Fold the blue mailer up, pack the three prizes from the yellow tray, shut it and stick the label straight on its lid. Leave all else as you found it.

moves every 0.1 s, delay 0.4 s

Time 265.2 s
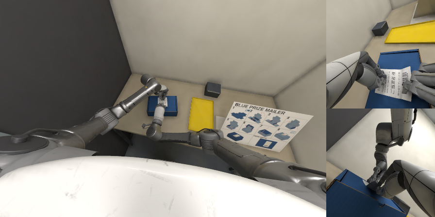C559 R502672361521560577516420558000t517538634i518559634m507548568r489546560e563627282 L505675382498599486418490444000t517458634i525448635m506448634r489445631e433622306 E508558

hold
Rt500501500
Rt500502500
hold
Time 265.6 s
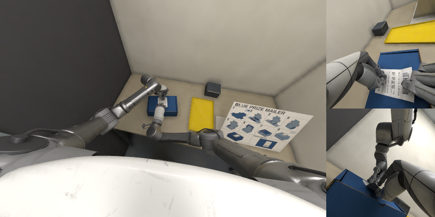C559 R502672361521560577516420558003t516535633i518560634m507548568r489546560e563627282 L505675382498599486418490444000t517458634i525448635m506448634r489445631e433622305 E508558

Li500498500
R500498497t501502500
R499495495
R498494491
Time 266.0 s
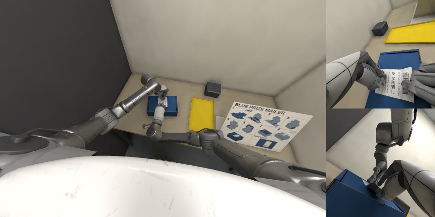C559 R502672361521560577516420558002t516537633i518560634m507548568r489546560e563627282 L505675382498599486418490444000t517458634i525448635m506448634r489445631e433622306 E508558

R497495488
R497497486t501503499
R498499486t500499500i499504500m500498504r500498505
R499500490t500498501i499505501m500499508r500497507 L500501499
